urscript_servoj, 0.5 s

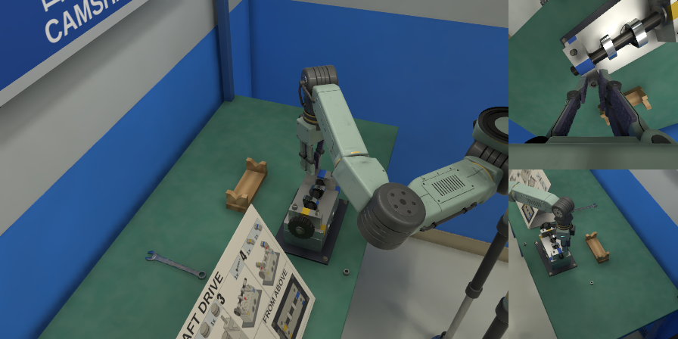R joints -63 99 73 118 75 100 154, 634 21 149, 0 0 -100, 53 85 0, 19. Torso joints 618. Base. Camera 418 909 945, 29 -68 -67, -93 -37 -3
servoj([-1.1014, 1.7197, 1.2793, 2.0639, 1.3016, 1.7517, 2.6921])
rq_move(214)
set_torso([0.618])
set_base([0.000, 0.000, 0.0000])

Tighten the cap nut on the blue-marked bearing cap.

servoj([-1.1295, 1.8327, 1.3411, 2.0592, 1.2337, 1.6478, 1.7785])
